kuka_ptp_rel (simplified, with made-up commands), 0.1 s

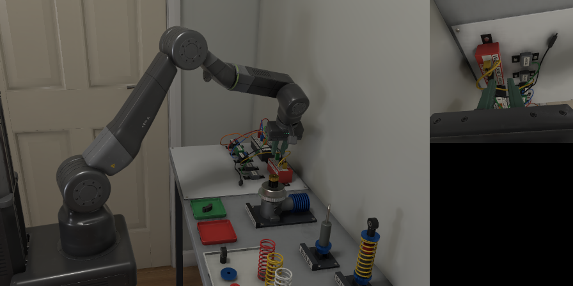R joints -10 47 57 26 69 -79, 690 138 941, 7 42 -91, -99 16 0, 21. Torso joints 401. Base. Camera 67 -1015 1503, 30 87 -39, 95 -32 2

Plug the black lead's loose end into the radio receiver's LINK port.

PTP_REL {A1 -2.53, A2 -1.31, A3 2.00, A4 -6.33, A5 0.50, A6 5.60}
